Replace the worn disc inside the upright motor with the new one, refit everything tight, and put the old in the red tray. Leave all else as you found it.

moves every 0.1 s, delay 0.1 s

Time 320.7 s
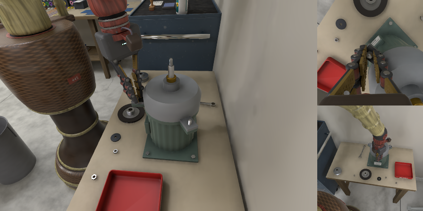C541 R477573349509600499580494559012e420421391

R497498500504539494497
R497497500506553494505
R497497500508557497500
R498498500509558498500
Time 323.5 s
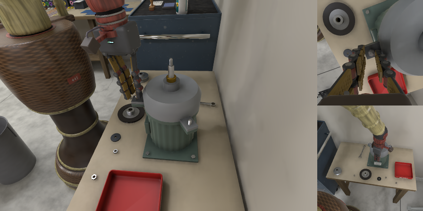C541 R476571349508600499594492468020e419420391

R501500500494443500500
R501503500494443501500
R500505500495453501490
R499503500498474500500
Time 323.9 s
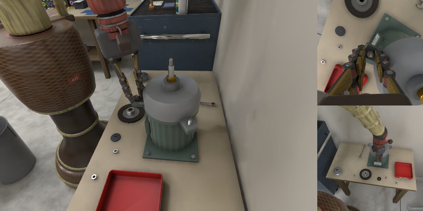C541 R477573349508600499588493548020e419421391

hold
hold
hold
R498498500500500500496
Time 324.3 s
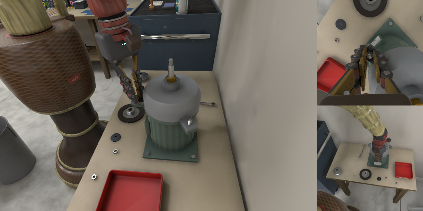C541 R477573349509600499580493559013e419422390

hold
hold
R498498500501511499500
R497498500503533495500
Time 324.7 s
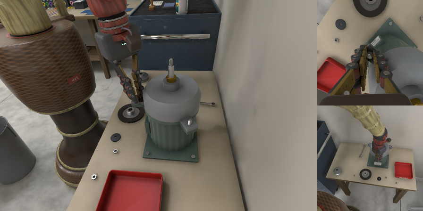C541 R477574349509600499581493559012e419422390

R497498500505550493500
R497498500507557495500
R497498500509558498500
R498498500510558499500
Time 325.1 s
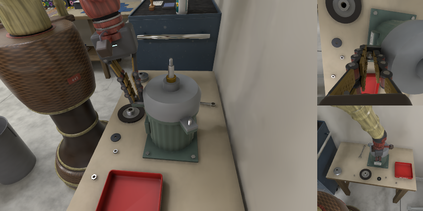C541 R477573349515599498599485493012e418420391

R498498500509557500500
R498498500508554502500
R498498500507552503500
R498499501507554502500
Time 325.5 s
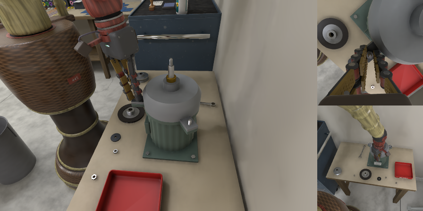C541 R477573349512599498563491423012e419420390

R498499501507551502510
R498499501505532501508
R498499501502512500500
hold
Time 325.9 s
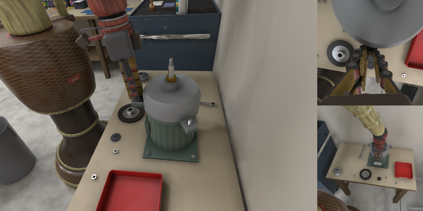C541 R477573349509600499511498401012e420421390

hold
hold
R500497499500494500500
R499494499498474500500
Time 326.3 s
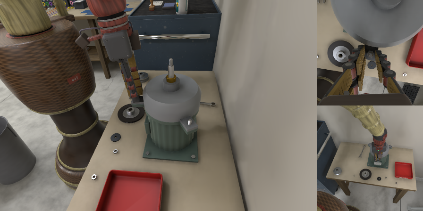C541 R477573349509600499511498401020e420421390

R498492500496454501500
R497493501495444501500
R497496501495443501500
R497499500495443500500
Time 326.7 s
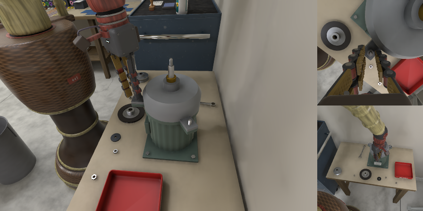C541 R476571349508600499569494428020e419420391

R499499500495442500500
R500499500494442500500
R502499500494442501500
R501502500494442501500
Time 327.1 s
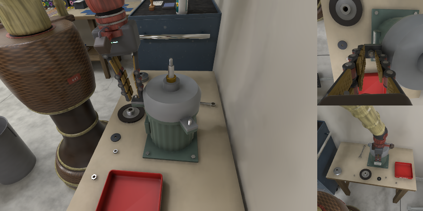C541 R477572349509600499599492514020e419420391

R500505500495448501489
R499504500497468500500
R499500500499488500500
hold
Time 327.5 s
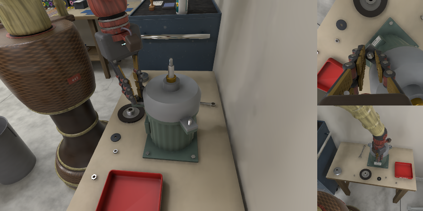C541 R477574349509600499580494559017e420422391

hold
hold
hold
R498498500500500500497
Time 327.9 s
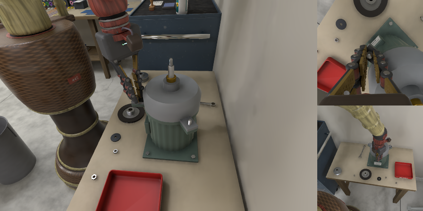C541 R477574349509600499580494560012e420422391

R497498500501506499497
R497498500503526496497
R497498500505546493497
R497498500507556495500
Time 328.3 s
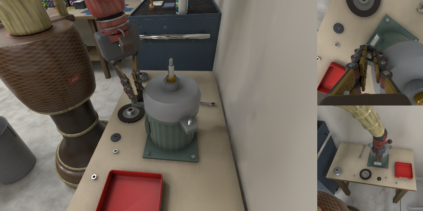C541 R477573349512599499591489539012e419421391

R497498500508558498500
R497498500509558499500
R498498500509558499500
R498498500509555501500
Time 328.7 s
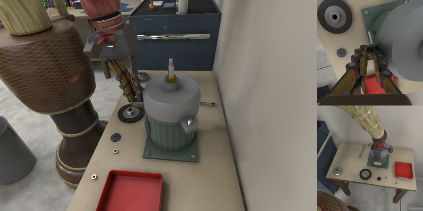C541 R477573349515599498590486459012e418420391

R498498500508553503500
R498498501507553503500
R498499501506554502510
R498499501505539501508
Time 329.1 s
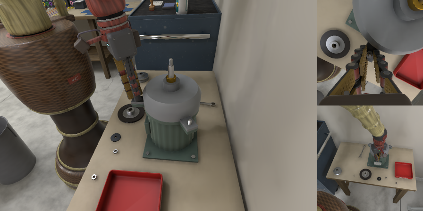C541 R477573349510600498535495406012e419420390

hold
hold
R499499500500500500500
hold
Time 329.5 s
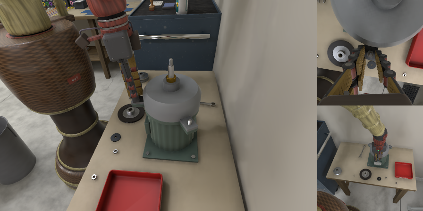C541 R477573349508600499511498401020e420421390

R500498500500499500500
R499495500499481500500
R498491500497459500500
R497492500495446500500
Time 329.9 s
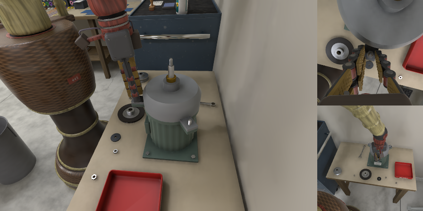C541 R477573349508600499529497404020e420421390

R496496501494443501500
R497499501494442501500
R499498500495442501500
R500498500495442501500
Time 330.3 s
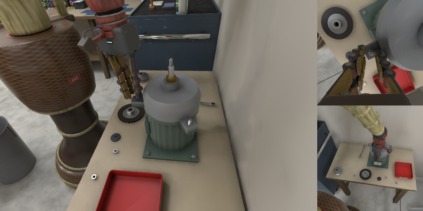C541 R476571349509600499590492456020e419420391

R501498500495442500500
R501502500495442500500
R500506500495444501487
R499506500496461501500
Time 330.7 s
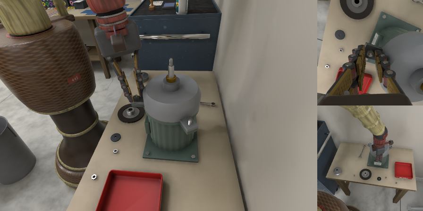C541 R477572349509600499592492538020e419421391

R500501500498483500500
hold
hold
hold
